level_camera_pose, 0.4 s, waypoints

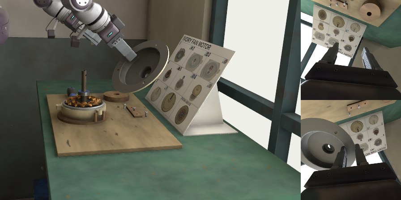R -54 185 1146, 60 67 43, -39 -23 89, 27. L -176 184 1397, 81 59 4, -21 24 95, 70. Base. Camera 1238, 2 27 96, 100 -6 0
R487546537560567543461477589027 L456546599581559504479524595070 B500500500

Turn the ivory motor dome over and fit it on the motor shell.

R483532541550539577454437562000 L461541590586536465500568573070
